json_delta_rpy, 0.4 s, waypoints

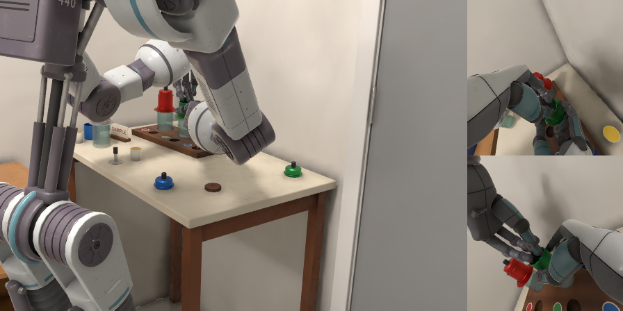R 826 321 114, 33 91 -25, 94 -35 0, 30, tips 22 23 153, 22 90 155, 9 56 79. L 826 328 159, 0 0 -100, -34 -94 0, 6, tips 21 -43 153, 34 -69 155, 9 -69 155. Base. Camera -803 -813 581, 82 48 -30, 51 -86 4

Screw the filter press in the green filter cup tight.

{"right": {"position": {"x": 0.2, "y": 0.1, "z": -2.3}, "rotation": {"roll": -0.1, "pitch": 0.1, "yaw": 0.0}, "grip": 0.13, "thumb": {"thumb_x": -1.4, "thumb_y": 13.3, "thumb_z": -2.1}, "index": {"index_x": 1.6, "index_y": -14.0, "index_z": -2.6}, "middle": {"middle_x": 0.0, "middle_y": 0.1, "middle_z": 0.0}}, "left": {"position": {"x": -0.5, "y": 0.0, "z": -1.7}, "rotation": {"roll": -0.5, "pitch": 0.2, "yaw": -31.6}, "grip": 0.00, "thumb": {"thumb_x": 1.1, "thumb_y": -15.4, "thumb_z": -4.1}, "index": {"index_x": -1.5, "index_y": 6.1, "index_z": -2.4}, "middle": {"middle_x": -1.2, "middle_y": 7.0, "middle_z": -3.1}}, "base": {"forward": -0.1, "left": -0.1, "turn_left": 0.0}}
